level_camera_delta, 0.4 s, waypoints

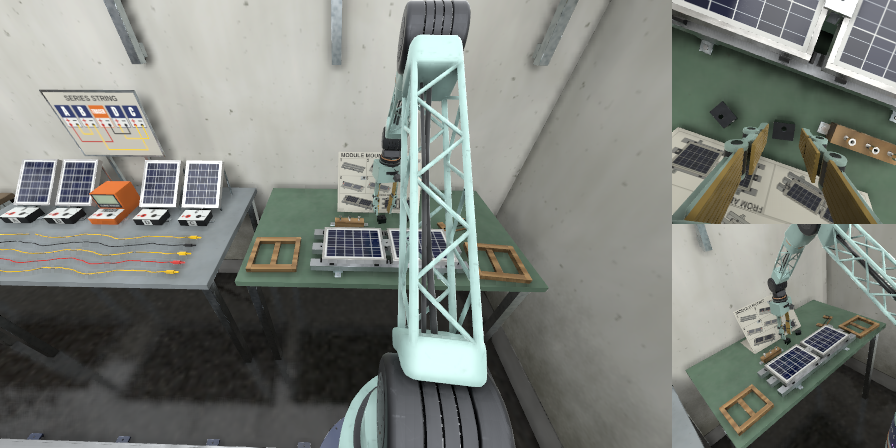R 225 704 948, 0 100 -2, -98 -1 -18, 53. Base. Camera 1605, 0 64 76, 100 0 0

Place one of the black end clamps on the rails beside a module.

R501532500502499500500 B500500500
